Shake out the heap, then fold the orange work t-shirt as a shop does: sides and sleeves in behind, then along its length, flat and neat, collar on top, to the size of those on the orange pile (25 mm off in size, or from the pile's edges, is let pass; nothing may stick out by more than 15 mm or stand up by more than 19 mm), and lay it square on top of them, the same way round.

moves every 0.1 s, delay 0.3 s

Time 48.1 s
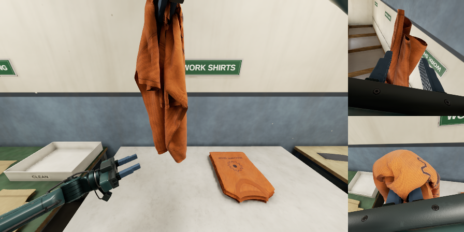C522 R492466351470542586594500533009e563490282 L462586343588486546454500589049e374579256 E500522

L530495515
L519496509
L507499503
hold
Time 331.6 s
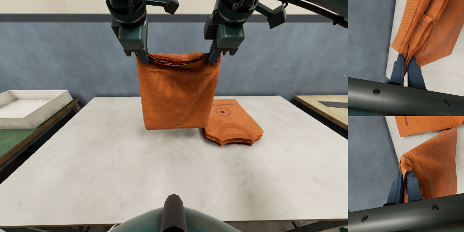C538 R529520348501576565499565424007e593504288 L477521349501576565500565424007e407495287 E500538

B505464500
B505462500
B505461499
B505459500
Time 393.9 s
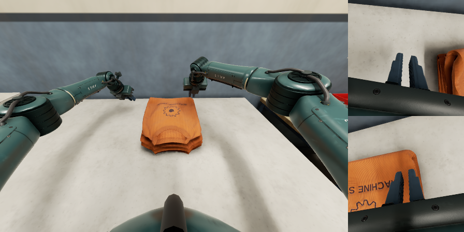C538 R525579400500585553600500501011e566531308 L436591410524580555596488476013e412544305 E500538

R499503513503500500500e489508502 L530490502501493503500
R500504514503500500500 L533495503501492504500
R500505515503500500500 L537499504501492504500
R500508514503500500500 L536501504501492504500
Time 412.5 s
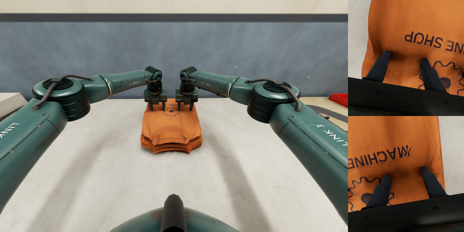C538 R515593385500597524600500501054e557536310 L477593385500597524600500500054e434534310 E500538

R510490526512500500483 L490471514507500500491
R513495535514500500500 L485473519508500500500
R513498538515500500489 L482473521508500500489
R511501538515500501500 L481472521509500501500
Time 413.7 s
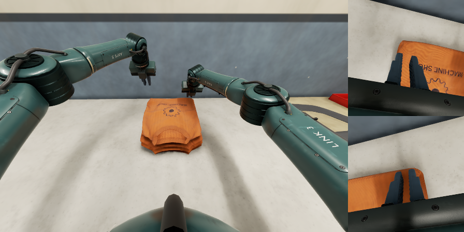C538 R524586412500581559600500501012e552539310 L463562400499589546600500500014e430522308 E500538

R501508505502500500500
R500512503
R500511500
R499511498
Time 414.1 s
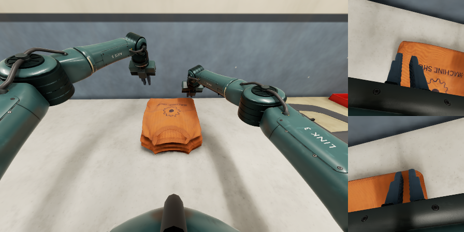C538 R525586413500580560600500501012e551539310 L463562400499589546600500500014e431522308 E500538

R499511496
R499508497
hold
hold
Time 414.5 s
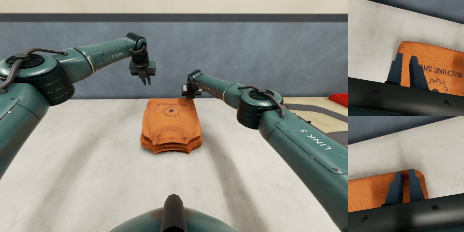C538 R524591413500580561600500501012e551542310 L463562400499589546600500500014e431522308 E500538

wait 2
R500501499
R499502499
R500501500
hold
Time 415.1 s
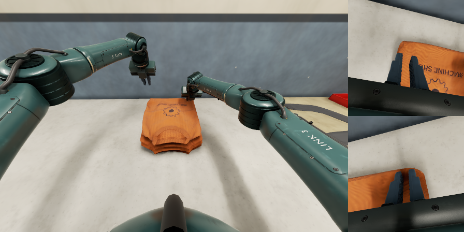C538 R524592412500580561600500501012e553542310 L463562400499589546600500500014e431522308 E500538

hold
hold
R500502500
R500503500
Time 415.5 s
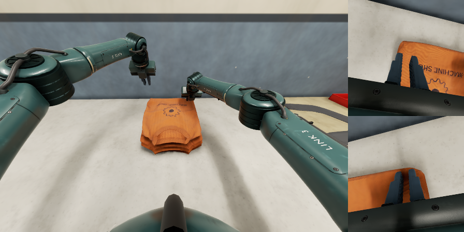C538 R524592412500580561600500501012e553542310 L463562400499589546600500500014e431522308 E500538

R500504500
R500504500
R500504500
R500504500
R500505500
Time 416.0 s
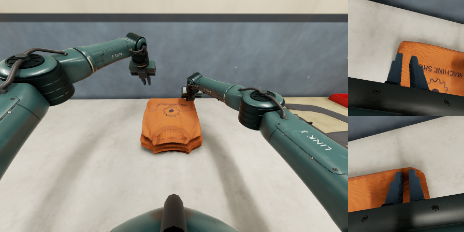C538 R524593412500579561600500501012e553543310 L463562400499589546600500500014e431522308 E500538

hold
R500505499
hold
R500506500
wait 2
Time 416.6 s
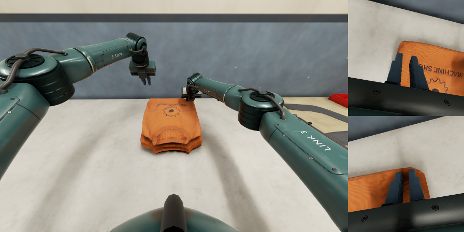C538 R524593413499579561600500501012e553543310 L464562400499589546600500500014e431522308 E500538

hold
R500497499 L500500501
R500487498 L500499502
R501475497498500499500
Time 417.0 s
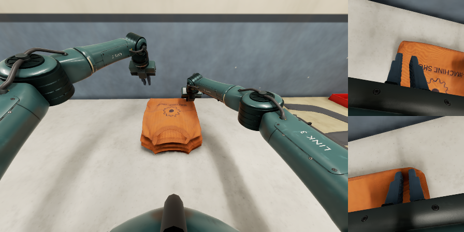C538 R524593413499579561600500501012e553543310 L463562400499589546600500500014e431522308 E500538

R503466494497500499500 L500498500501500499500
R504465490495500500500 L499498500
R506469485493501500500 L497498500
R507472479492500500500 L496498500
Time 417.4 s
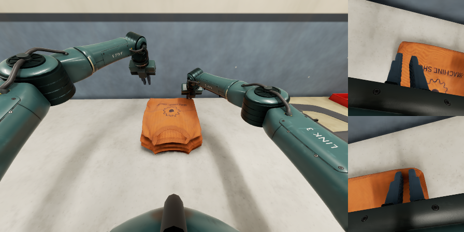C538 R524586411500580560600499501012e554540310 L464561400500589546600500500014e431522308 E500538

R509473474492500500500 L494498500
R510476468492500500500 L492499499
R512479463492500500500 L491499499
R514481457492500500500 L490499499
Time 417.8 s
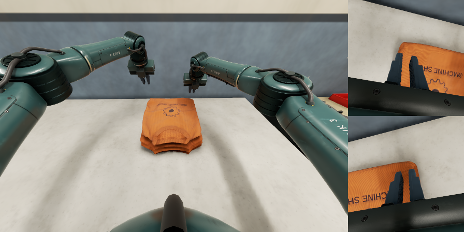C538 R527574404500586552600500501012e559531309 L462561400500588547600500501014e430522308 E500538

R515484454492500500503 L490499498
R513489460493500500500 L491500498
R510494469495500500500 L493500499
R505498483 L496500500
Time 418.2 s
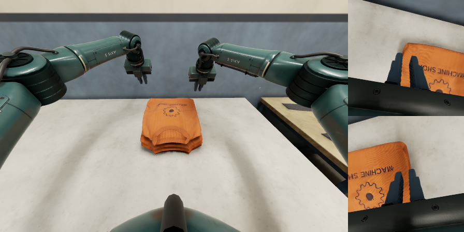C538 R531565388500591542600500501012e573523305 L458560400500588547600499501014e427522307 E500538

R502500494498500500500 L499500500
hold
hold
hold
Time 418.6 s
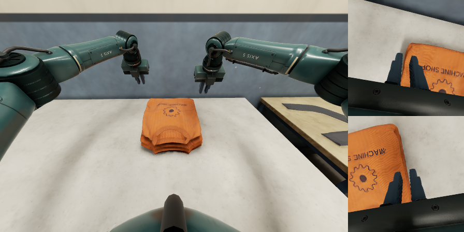C538 R535562377500593538600500501015e584520301 L456560400500588547600500500014e424522307 E500538

R500500500
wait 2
R500498492 L501498493498500500500
R500496482498500500500 L501495484496500501500
R501494470497500500500 L501490474494500500500
R501493462496501500500 L501489467493499500500
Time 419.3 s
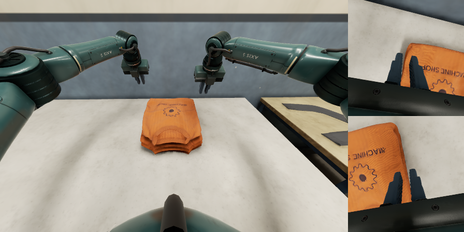C538 R535562377500593536600500501015e584520301 L456560400500588547600500501014e424522306 E500538

R501492458495501500500 L502488464492499500500
R501492458495500500500 L503488464492500500500
R501494466496500500500e512492490 L502490471493500500500
R500496475497500500500e508493492 L502493479495500500500
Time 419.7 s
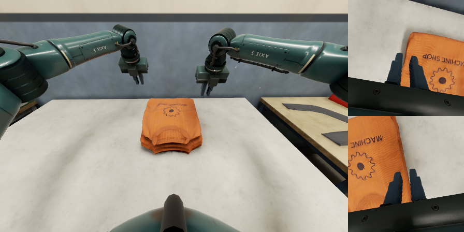C538 R535560366500594534600500500015e589518298 L456557390500591540600500501014e419518304 E500538

R500498487 L501497489497500500500
hold
hold
hold
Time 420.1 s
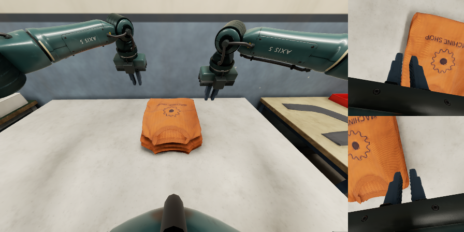C538 R535558352500596529600500500015e595515293 L457553378499595532600500501014e414514301 E500538

R508501498 L492502499500500499500
R517502495499500500504 L484504497501501498505
R527503492 L473506495502501497500
R534503490500499500504 L466507494503502496504
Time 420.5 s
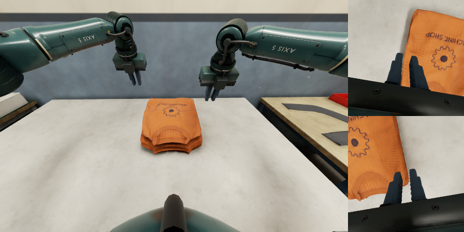C538 R535557351500596528600500500015e595514293 L457552377499595531600500501014e413514301 E500538

R538503489 L462508494503502495500e463508480
R538503489 L463508494503502495500
R531503491 L470506495502501496500
R523503494499500499500 L478505496502501497500
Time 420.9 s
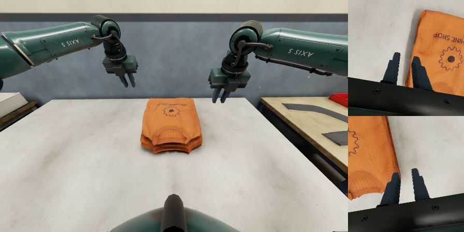C538 R545558348500596528600500501022e604517288 L447554375504594533600497499022e403517296 E500538

R511501497 L489503498
R504501499499500500503
R500500500
L500499500
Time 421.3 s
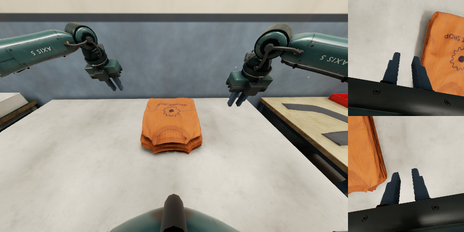C538 R558560344500596528600500501022e613520280 L435557373510592537599491497022e391520290 E500538

hold
hold
hold
R502500494 L498501493501500500504
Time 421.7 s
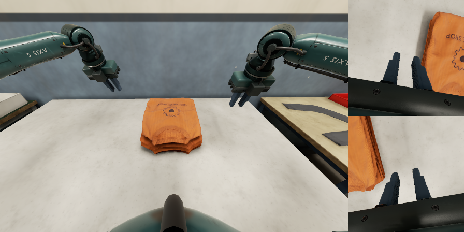C538 R559560344500596527600500501025e613520279 L434557373510592537599490497022e390520289 E500538

R504500486499500500507 L495502484502500499509
R506499477498500500500 L492503474503500499500
R507499471497500500508e513501483 L490503468504501499506
R509500468497500500500e514500480 L489504464505501499500
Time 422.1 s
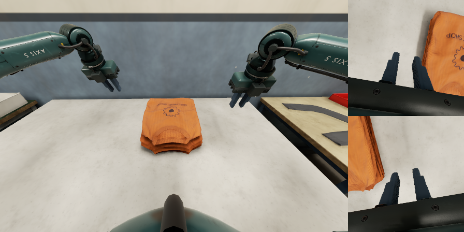C538 R559560342500596527600500501025e613520279 L433558371510592538599490497029e390520288 E500538

R509500468497501500503 L489504464505501498500
R507500474 L491504471
R505501481498500500500 L494503479502501499500
R503500491 L497501489
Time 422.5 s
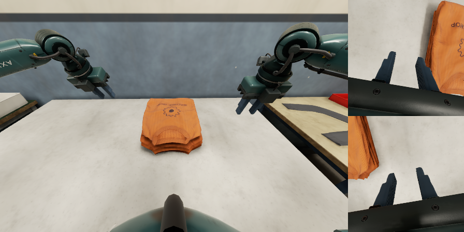C538 R562560330500597524600500501040e618521272 L429559358512589544599489495037e379524277 E500538

R501500497 L499500496500500500503
hold
L500501501
L500501500500500500500
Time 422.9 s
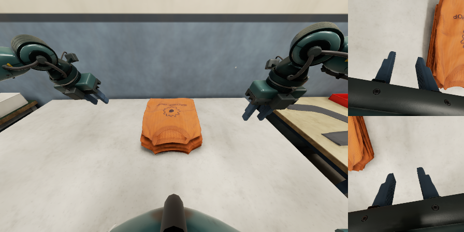C538 R564560324500598522600500501040e622523267 L426560350514587547599488494037e372527268 E500538

hold
L500500500
hold
hold
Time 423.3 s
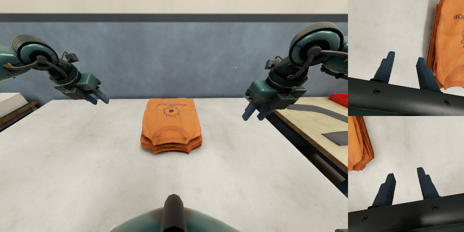C538 R564560324500598521600500501040e622523267 L426560350513588546599488494040e372527268 E500538

L509504500498500500496
L519508500495500501490
L530514500491499502500
L537518500489499503494e524488532
L539522500488499503500
L538523500488499503494
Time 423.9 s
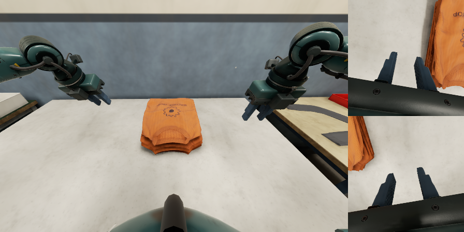C538 R564560324500598521600500501040e622523267 L430562350513589543599488495030e374526271 E500538

L536525500488499503500
L534525500488499503495
L533526500488499503500
L532526501488499503496
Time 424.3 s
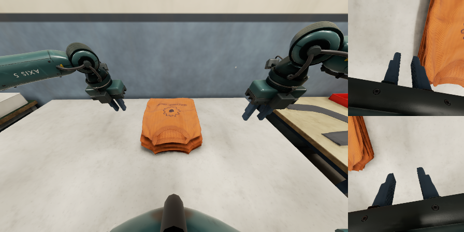C538 R564560324500598521600500501040e622523267 L446570350509596528600492498018e385522285 E500538

L528529500488499503500
L523530500489500503500
L514529500493500502500
L506524500
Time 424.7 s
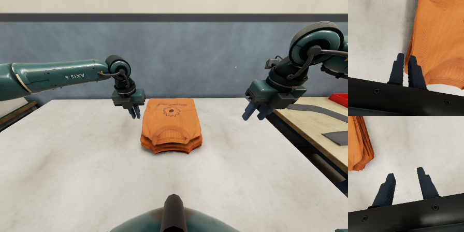C538 R564560324500598521600500501040e622523267 L459581350504599511600496500009e399524297 E500538

L501514500500500500500
hold
hold
hold
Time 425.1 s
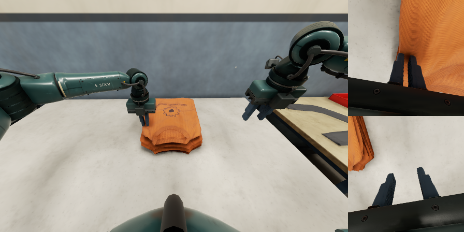C538 R564560324500598521600500501040e622523267 L466592350500600500600500501009e408529303 E500538

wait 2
L500502500
L500503500
L500504500
L500504500
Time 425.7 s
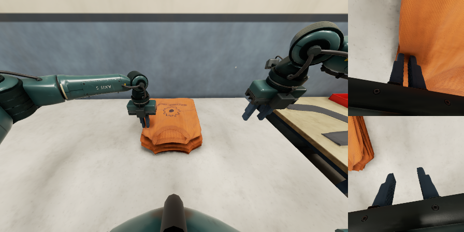C538 R564560324500598521600500501040e622523267 L466594350500600500600500501009e408530303 E500538

hold
L500503500
hold
L500503500
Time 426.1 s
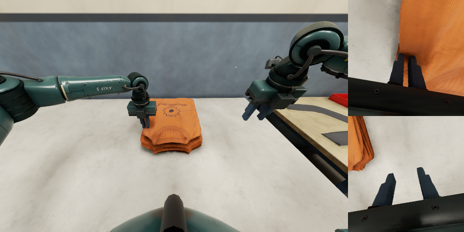C538 R564560324500598521600500501040e622523267 L466595350500600500600500501009e408530303 E500538

L500504500
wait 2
L499492500500500500505
L498482500
L496470500502500500500
L492463500504500500507
L484461500509501499500
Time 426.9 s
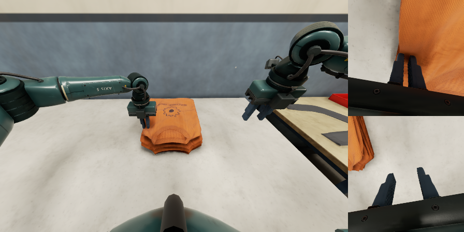C538 R564560324500598521600500501040e622523267 L466594350500600500600500501011e408530303 E500538

L475464499513501497506
L466467498516501496500
L461471497515500497508
L461475497514501497500
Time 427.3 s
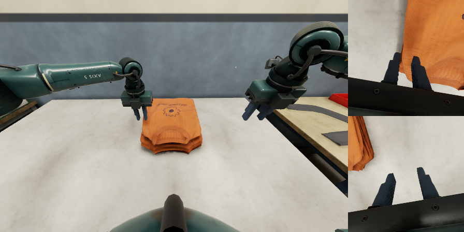C538 R564560324500598521600500501040e622523267 L462580350501600507600499500021e403524299 E500538

L461479497513501496510
L459482497513501496500
L458485497512502496506
L465490497509502497500e477508466
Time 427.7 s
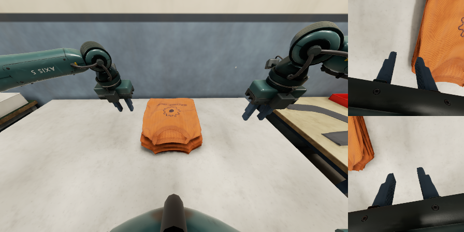C538 R564560324500598521600500501040e622523267 L447568349506596528600494498035e387522286 E500538

L474494498506501498500
L486497499503500499500
hold
L500500500500500500500
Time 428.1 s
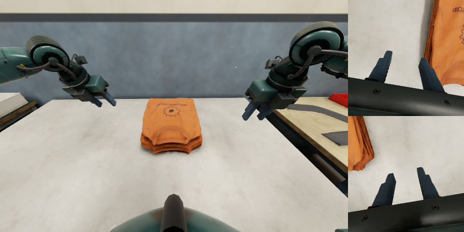C538 R564560324500598521600500501040e622523267 L431562348512589544599489495050e374526270 E500538

hold
hold
hold
hold
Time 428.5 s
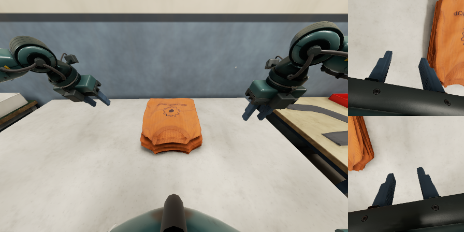C538 R564560324500598521600500501040e622523267 L427561348513588546599488494050e372527267 E500538

hold
hold
hold
hold
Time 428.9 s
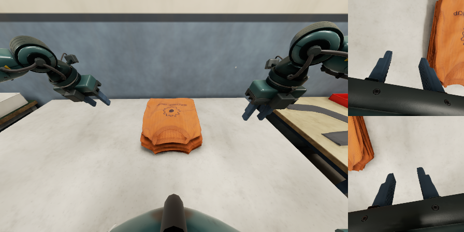C538 R564560324500598521600500501040e622523267 L427561348513588546599488494050e372527267 E500538

hold
hold
hold
hold
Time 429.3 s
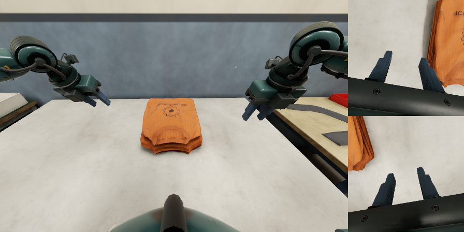C538 R564560324500598521600500501040e622523267 L427561348513588546599488494050e372527267 E500538

done
